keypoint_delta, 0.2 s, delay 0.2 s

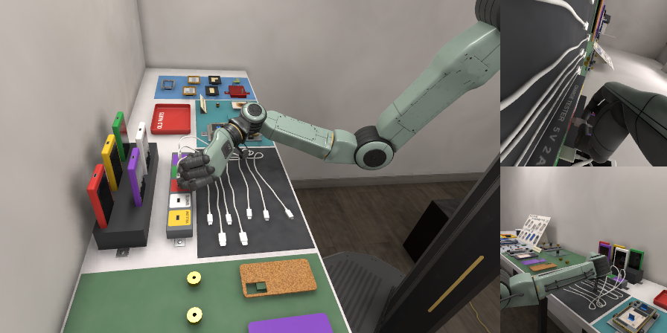R -141 477 548, -91 37 -20, 18 -10 -98, 2, tips 22 40 129, 25 70 132, 8 54 75, -14 52 67. Base. Camera 532, 5 61 79, 100 -9 0

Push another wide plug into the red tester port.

R500502500500500496499501504t501507497i501492496m500500500r500500500 B500500500
